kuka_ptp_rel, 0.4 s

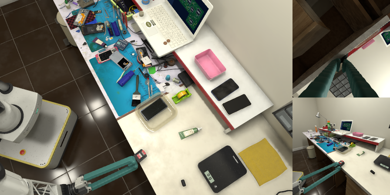R joints 28 46 125 -66 -91 -126, 971 -61 17, 78 62 8, -48 51 71, 7. Torso joints 165. Camera 1048 -115 1179, -8 35 -93, 96 27 1

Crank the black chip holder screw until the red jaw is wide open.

PTP_REL {A1 0.57, A2 1.23, A3 -2.34, A4 -3.73, A5 -1.88, A6 -32.99}
GRIP(0.0)
